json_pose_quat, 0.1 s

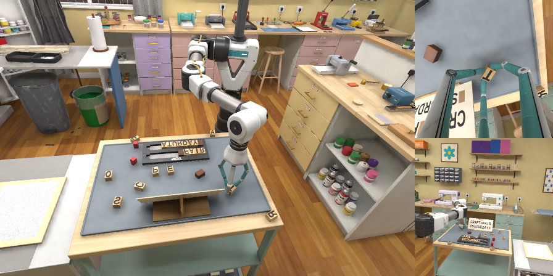R 757 5 29, 4 -3 -100, 60 80 0, 24, tips 0 -4 198, 22 12 199, -23 12 199. Base. Camera 1327 -64 721, -78 -4 -63, -10 99 6
{"arm": {"position": [0.757, 0.005, 0.029], "rotation": [0.023, 0.318, 0.948, -0.010], "gripper": 0.024, "thumb": [0.000, -0.004, 0.198], "index": [0.022, 0.012, 0.199], "middle": [-0.023, 0.012, 0.199]}, "base": [0.000, 0.000, 0.000]}

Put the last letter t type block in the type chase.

{"arm": {"position": [0.735, -0.009, 0.058], "rotation": [0.023, 0.306, 0.952, -0.009], "gripper": 0.009, "thumb": [0.000, -0.001, 0.198], "index": [0.015, 0.009, 0.197], "middle": [-0.017, 0.010, 0.198]}}
